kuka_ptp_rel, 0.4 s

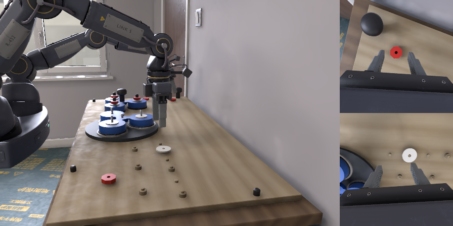R joints 3 42 4 73 -25 67 4, 573 -245 106, 0 0 -100, 12 -99 0, 64. L joints 8 64 -13 32 -9 60 3, 738 376 78, 33 9 -94, 25 -97 0, 53. Torso joints 518. Base. Camera 448 -1061 358, 18 95 -27, 98 -19 0

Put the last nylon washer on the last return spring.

R: PTP_REL {A1 3.95, A2 2.14, A3 -0.68, A4 -1.83, A5 0.10, A6 -1.92, A7 -4.18}
L: PTP_REL {A1 0.00, A2 -0.03, A3 0.00, A4 0.06, A5 0.00, A6 -0.04, A7 0.00}
